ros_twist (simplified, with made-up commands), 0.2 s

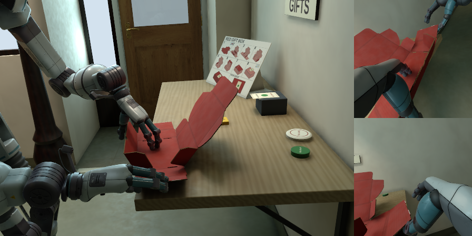R 579 -307 58, 65 49 -58, 76 -46 45, 83, tips 21 6 154, 30 109 154, 6 110 154. L 495 48 22, -3 4 -100, -84 53 5, 119, tips 22 20 149, 30 -136 150, 6 -139 151. Base. Camera 700 -1012 517, -4 93 -36, 100 2 -7

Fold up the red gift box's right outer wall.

right_twist: {linear: {x: 0.028, y: 0.011, z: 0.025}, angular: {x: 0.58, y: 0.33, z: 0.03}}
right_gripper: {position: 0.082}
right_thumb: {thumb_x: 0.000, thumb_y: 0.003, thumb_z: -0.006}
right_index: {index_x: 0.000, index_y: 0.000, index_z: 0.000}
right_middle: {middle_x: 0.000, middle_y: 0.000, middle_z: 0.000}
left_twist: {linear: {x: 0.000, y: 0.000, z: 0.000}, angular: {x: 0.00, y: 0.00, z: 0.00}}
left_gripper: {position: 0.119}
left_thumb: {thumb_x: 0.000, thumb_y: 0.000, thumb_z: 0.000}
left_index: {index_x: 0.000, index_y: 0.000, index_z: 0.000}
left_middle: {middle_x: 0.000, middle_y: 0.000, middle_z: 0.000}
cmd_vel: {linear: {x: 0.000, y: 0.000}, angular: {z: 0.00}}
